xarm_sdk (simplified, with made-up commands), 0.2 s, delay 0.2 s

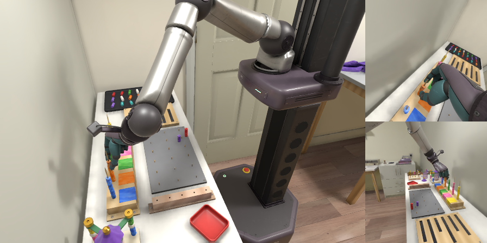R 680 164 110, 34 8 -94, 22 -98 0, 14, tips 15 27 124, 15 67 125, 6 44 72, -10 40 65, -22 40 58. Base. Camera 614 699 611, -23 -78 -59, -96 29 -1
arm.set_servo_cartesian([679.9, 164.4, 109.5, 180.0, -20.1, 12.8])
arm.set_gripper_position(125)
arm.move_thumb(14.8, 26.6, 124.1)
arm.move_index(15.1, 67.5, 125.4)
arm.move_middle(6.0, 44.0, 72.0)
arm.move_ring(-10.0, 40.3, 64.6)
arm.move_little(-22.0, 40.5, 57.7)
base.move(0.0, 0.0, 0.0)

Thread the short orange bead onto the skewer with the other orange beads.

arm.set_servo_cartesian([636.4, 141.3, 123.3, 180.0, -20.1, 12.8])
arm.set_gripper_position(130)
arm.move_thumb(14.8, 26.4, 124.1)
arm.move_index(14.8, 67.2, 125.2)
arm.move_middle(6.1, 44.0, 73.7)
arm.move_ring(-10.0, 40.1, 65.8)
arm.move_little(-22.0, 39.5, 58.6)
base.move(-0.1, 0.0, 0.0)
